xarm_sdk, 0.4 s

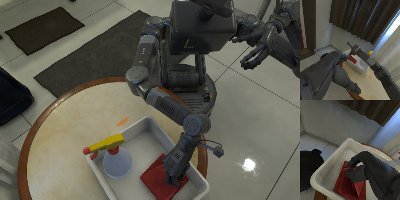R 805 -172 770, 23 10 -97, 62 -78 7, 1, tips 16 40 123, 24 56 125, 6 56 124, -10 43 56, -22 42 51. L 434 62 1019, 2 -85 -53, -100 1 -5, 96, tips 15 12 123, 21 -106 124, 4 -106 125, -13 -107 122, -28 -104 102. Camera 1023 -284 1581, -57 3 -82, 4 100 0
right.set_servo_cartesian([805.0, -172.4, 769.5, 176.1, -13.8, 39.3])
right.set_gripper_position(5)
right.move_thumb(15.8, 40.4, 122.9)
right.move_index(23.7, 55.8, 124.8)
right.move_middle(6.0, 56.1, 124.1)
right.move_ring(-9.7, 42.8, 55.9)
right.move_little(-21.9, 41.8, 51.1)
left.set_servo_cartesian([433.6, 61.9, 1019.2, -174.5, -58.1, -95.3])
left.set_gripper_position(850)
left.move_thumb(15.0, 11.9, 123.1)
left.move_index(21.1, -105.6, 124.2)
left.move_middle(4.0, -106.2, 125.3)
left.move_ring(-12.6, -106.9, 121.5)
left.move_little(-28.2, -104.4, 102.2)

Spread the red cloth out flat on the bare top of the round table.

right.set_servo_cartesian([805.1, -172.6, 769.4, 176.1, -13.8, 39.3])
right.set_gripper_position(9)
right.move_thumb(15.7, 38.9, 122.9)
right.move_index(22.9, 53.8, 124.7)
right.move_middle(6.0, 56.1, 124.7)
right.move_ring(-9.7, 41.8, 58.9)
right.move_little(-20.7, 40.6, 54.3)
left.set_servo_cartesian([433.6, 62.0, 1019.2, -174.5, -58.1, -95.3])
